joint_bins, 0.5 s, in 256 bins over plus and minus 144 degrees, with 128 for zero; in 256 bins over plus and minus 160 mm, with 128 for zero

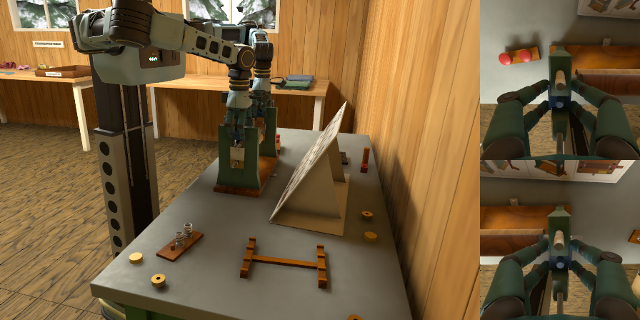R joints 97 22 -108 95 -84 74 -34, 454 -40 193, -1 0 -100, 25 -97 -1, 27, tips 18 -21 130, 19 22 131, -19 22 131, -19 -21 130. L joints 98 68 -109 126 -95 79 -18, 379 251 192, -1 0 -100, 25 -97 0, 27, tips 18 21 130, 19 -22 130, -19 -22 130, -19 21 130. Torso joints 761. Base. Camera 958 -882 481, -48 80 -36, 86 51 1

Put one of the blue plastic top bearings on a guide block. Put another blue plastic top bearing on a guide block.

127 128 127 127 127 127 128 28 129 128 128 128 128 127 128 128 127 128 128 127 127 128 128 127 127 127 128 27 128 128 128 128 128 128 128 128 128 128 128 128 128 128 128 128
